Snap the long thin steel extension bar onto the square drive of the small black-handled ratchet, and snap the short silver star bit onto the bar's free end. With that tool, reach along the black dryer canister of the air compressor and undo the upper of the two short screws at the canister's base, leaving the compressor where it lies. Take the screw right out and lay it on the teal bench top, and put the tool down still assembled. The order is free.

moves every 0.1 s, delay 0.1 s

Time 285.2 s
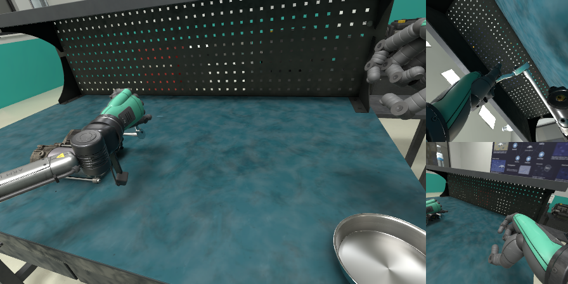C531 R550530321450578537510463592017t517525607i517570608m506544574r490540566l479539560e620530217 L434547385441491580420517443000t564404579i523458558m506460553r488462547l471460544e383545274 E519513

L502498517481500505500
L502499514483500504500
L501501511487501503500
L500501509489501503500
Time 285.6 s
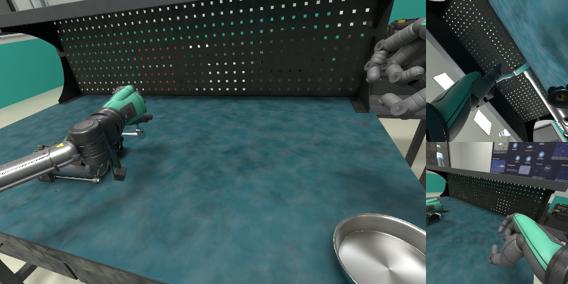C531 R550530321450578537510463592017t517525607i517570608m506544574r490540566l479539560e620530217 L435547389441501581419505441000t564404579i523458558m506460553r488462547l471460544e384544276 E519513

L500501509489500503500e506494508
L500502510489500502500
L500502510489500502500
L501502509488500503500
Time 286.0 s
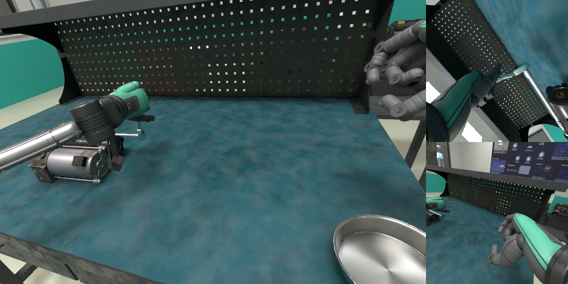C531 R550530322450578537510463592017t517525607i517570608m506544574r490540566l479539560e620530217 L436548393441512580420492441000t564404579i523458558m506460553r488462547l471460544e387543280 E519513

L501502510488501503500
L501502510489501502500
L501502510488500503500
L502505514482500505500
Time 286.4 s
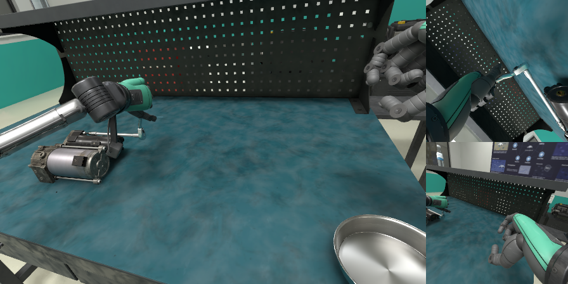C531 R550530322450578537510463592017t517525607i517570608m506544574r490540566l479539560e620530217 L437549397440523577420479444000t564404579i523458558m506460553r488462547l471460544e392542285 E519513

L503507516479500505500
L500501503496500501500
L496494487517500496500
L492493477528501493500
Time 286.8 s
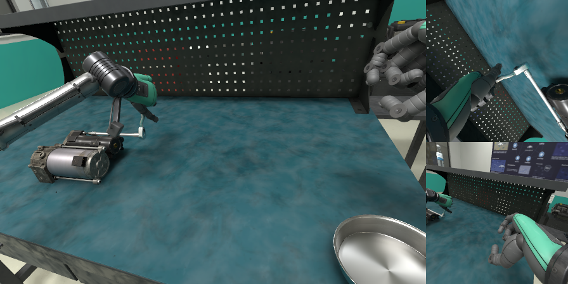C531 R550530322450578537510463592017t517525607i517570608m506544574r490540566l479539560e620530216 L438551401438533571422465448000t564404579i523458558m506460553r488462547l471460544e398540291 E519513

L491495475532501492500
L491499475533501492500
L492502477532501493500
L492505478530501493500
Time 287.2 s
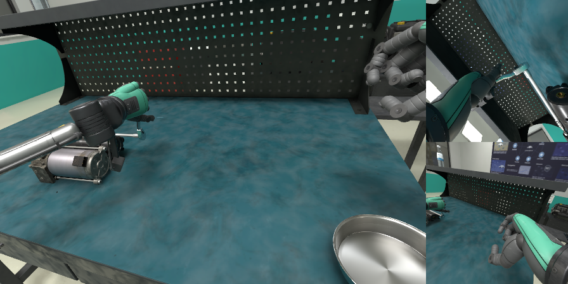C531 R550530322450578537510463592017t517525607i517570608m506544574r490540566l479539560e620530217 L436547391441506580420499441000t564404579i523458558m506460553r488462547l471460544e386544278 E519513

L495504488
L499500507494500502500
L502498517482500505500
L502500515484500504500
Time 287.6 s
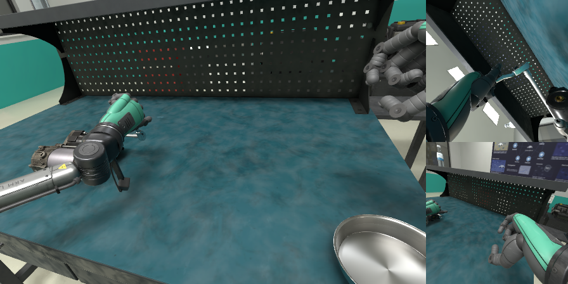C531 R550530322450578537510463592017t517525607i517570608m506544574r490540566l479539560e620530217 L435547386441493581419515443000t564404579i523458558m506460553r488462547l471460544e383546274 E519513

L501500511488500503500e505494508
L500501510489500503500
L500501510489501502500
L501502509489501502500
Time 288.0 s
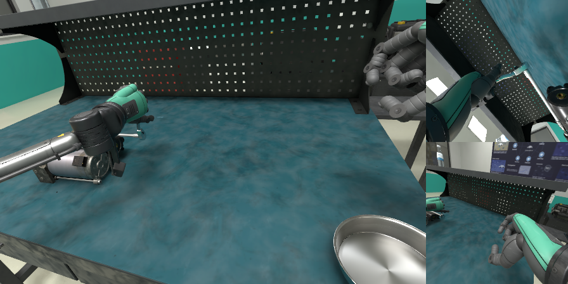C531 R550530322450578537510463592017t517525607i517570608m506544574r490540566l479539560e620530217 L436548392441508580419496441000t564404579i523458558m506460553r488462547l471460544e387544279 E519513

L500502510489500503500
L501502510489500503500
L501502510489500502500
L501501510489500502500
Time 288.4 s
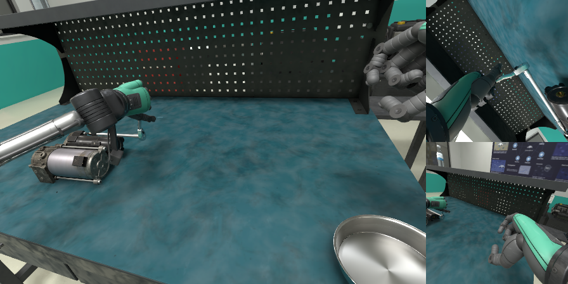C531 R550530322450578537510463592017t517525607i517570608m506544574r490540566l479539560e620530217 L437549395440517578420485442000t564404579i523458558m506460553r488462547l471460544e389543283 E519513

L501502510488500503500
L502505514482500505500
L503506516479500505500
L500501504496500501500
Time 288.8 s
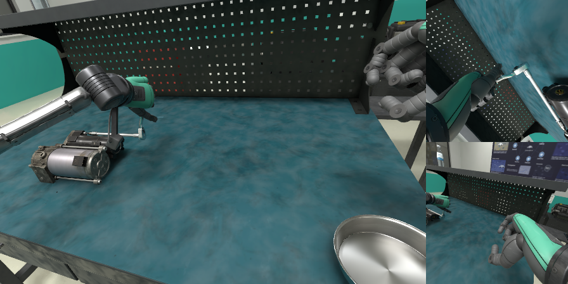C531 R550530322450578537510463592017t517525607i517570608m506544574r490540566l479539560e620530217 L438551400438532572422466448000t564404579i523458558m506460553r488462547l471460544e399540292 E519513

L496494488517500496500
L492493477529500493500m499498500r500498501l500499502
L491496474533501492500
L491499475533501492500m500496500r499498498l500499499
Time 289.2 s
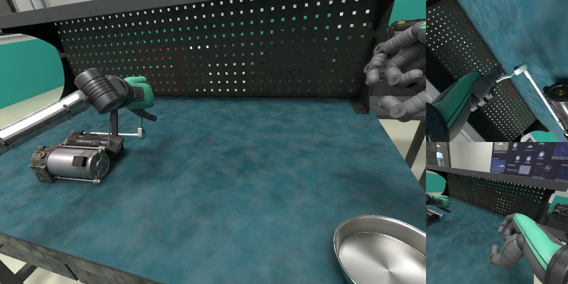C531 R550530322450578537510463592017t517525607i517570608m506544574r490540566l479539560e620530217 L437549396439522576421480443000t564404579i523458558m506461553r488462548l471460544e392543285 E519513

L492502477532501492500
L492505479531501493500
L494505485521501496500
L499500501499500500500r500498499
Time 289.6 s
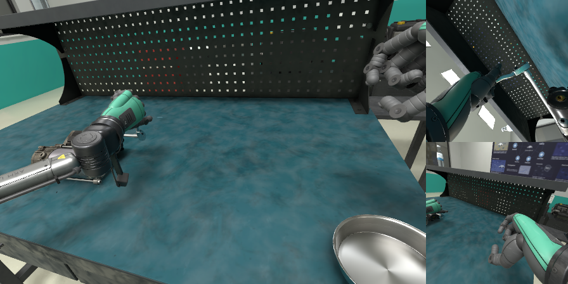C531 R550530322450578537510463592017t517525607i517570608m506544574r490540566l479539560e620530217 L434547386441491580420517443000t564404579i523458558m506461553r488462547l471460544e383546274 E519513

hold
hold
L499501501
hold
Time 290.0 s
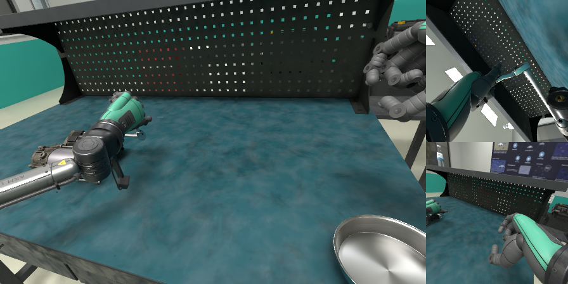C531 R550530322450578537510463592017t517525607i517570608m506544574r490540566l479539560e620530217 L435547386441492580420516443000t564404579i523458558m506461553r488462547l471460544e383546274 E519513

L499500501500500500500
L500500505496500501500
L501500511490500502500
L502500519481500505500
L503501525473499507500
